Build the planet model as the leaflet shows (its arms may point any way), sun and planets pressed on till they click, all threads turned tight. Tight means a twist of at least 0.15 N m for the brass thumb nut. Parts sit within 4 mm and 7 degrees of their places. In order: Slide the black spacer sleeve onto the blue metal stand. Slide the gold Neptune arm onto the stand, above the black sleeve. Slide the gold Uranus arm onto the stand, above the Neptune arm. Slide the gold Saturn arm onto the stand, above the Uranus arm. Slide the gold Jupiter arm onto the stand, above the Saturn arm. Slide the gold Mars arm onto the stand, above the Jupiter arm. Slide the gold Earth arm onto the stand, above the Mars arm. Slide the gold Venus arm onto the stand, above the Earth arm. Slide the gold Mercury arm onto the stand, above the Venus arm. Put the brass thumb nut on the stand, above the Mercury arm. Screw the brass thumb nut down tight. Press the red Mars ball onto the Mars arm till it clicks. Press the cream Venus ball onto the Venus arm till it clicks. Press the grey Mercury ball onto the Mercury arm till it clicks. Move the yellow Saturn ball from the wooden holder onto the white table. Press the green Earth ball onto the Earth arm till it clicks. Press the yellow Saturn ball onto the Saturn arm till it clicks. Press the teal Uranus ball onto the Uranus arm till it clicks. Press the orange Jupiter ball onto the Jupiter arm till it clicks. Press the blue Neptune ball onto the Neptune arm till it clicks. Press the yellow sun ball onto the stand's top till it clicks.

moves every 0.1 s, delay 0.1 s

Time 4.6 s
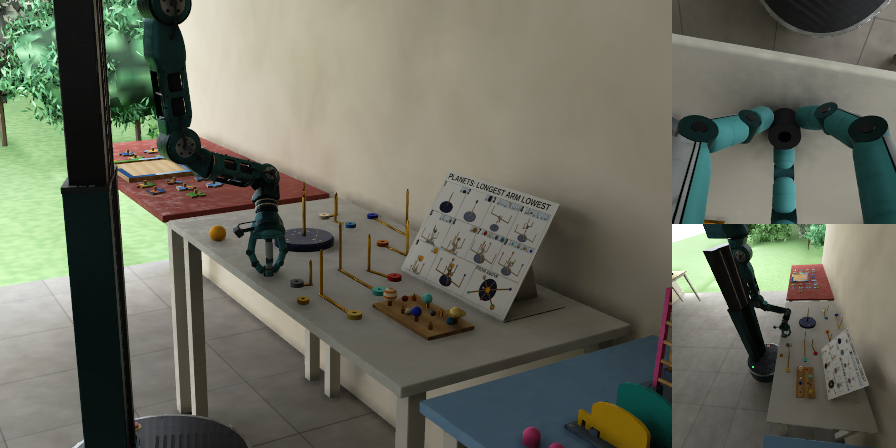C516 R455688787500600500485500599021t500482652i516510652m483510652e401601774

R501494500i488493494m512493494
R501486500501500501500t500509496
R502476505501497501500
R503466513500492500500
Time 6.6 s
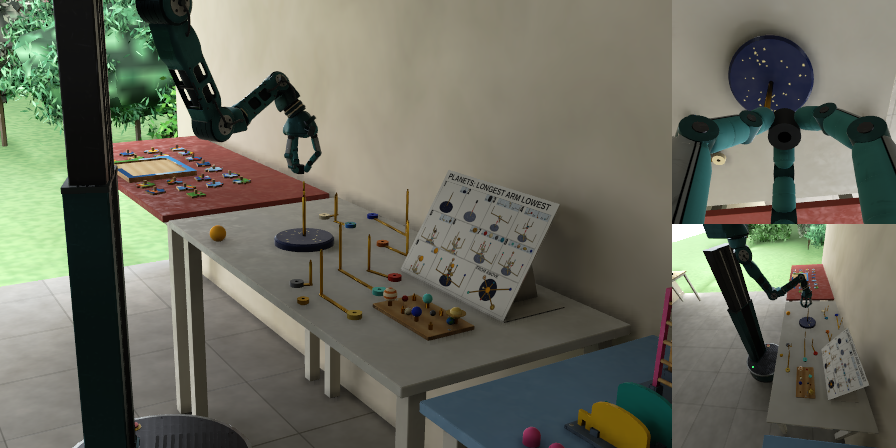C516 R475631854500600499400500508020t500482652i516509651m484509651e421591805

R503507510501496500500
R501504503501498500500
hold
hold
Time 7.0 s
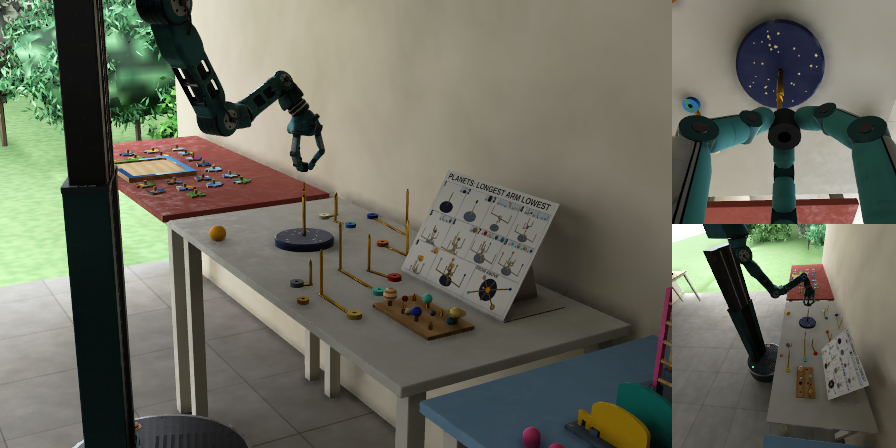C516 R477632858499600500400499502020t500482652i516509651m484509651e422590806

R500501500
R500506504500500499500
R500513507
R500518505
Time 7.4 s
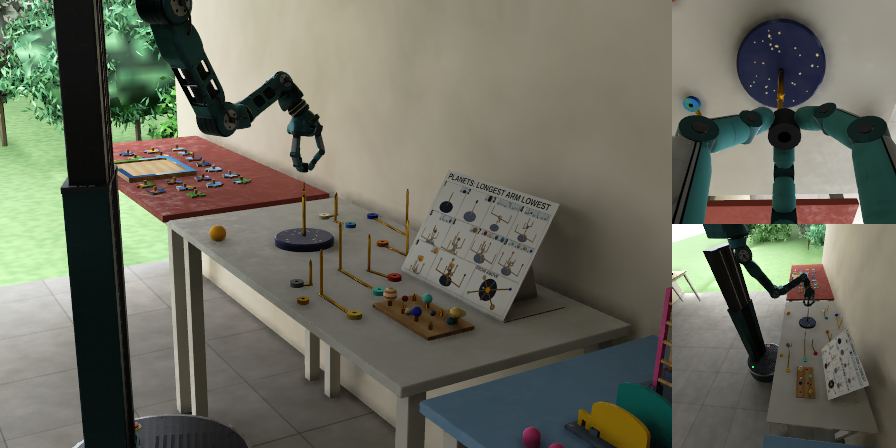C516 R477634858500600500400500502020t500482652i516509651m484509651e422590806

R500522502
R500523500
R500522500
R500520499
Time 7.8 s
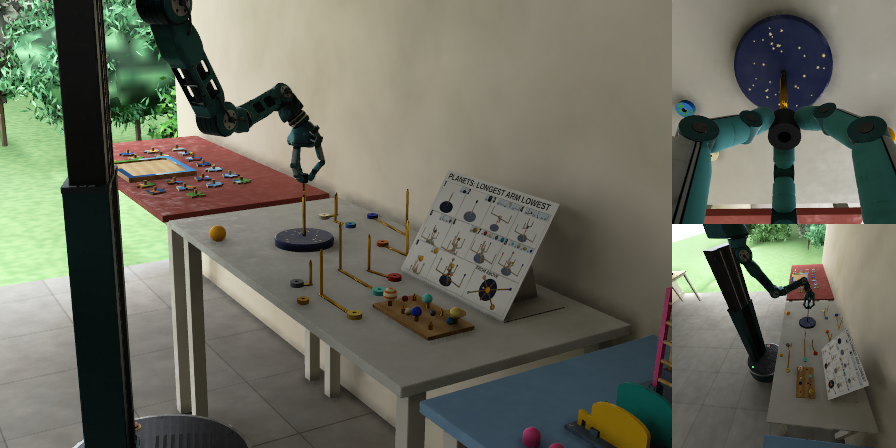C516 R477642860500600500400500502020t500482652i516509651m484509651e422590806

R500518499501501499500
R500517499506501496500
R499519497512500493500
R499520496515500491500
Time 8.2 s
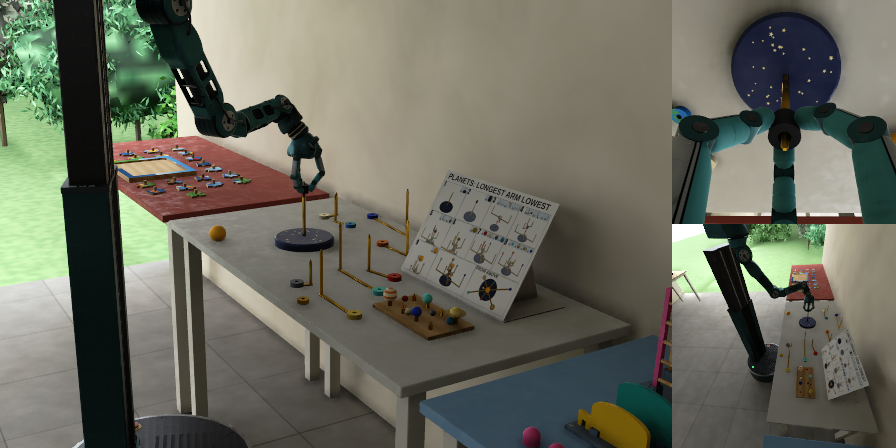C516 R477651860504600505400504503020t500482652i516509651m484509651e418593801

R499521496515500491500
R500522496515500491500
R500522496515500491500
R501524496515500491500i490495496
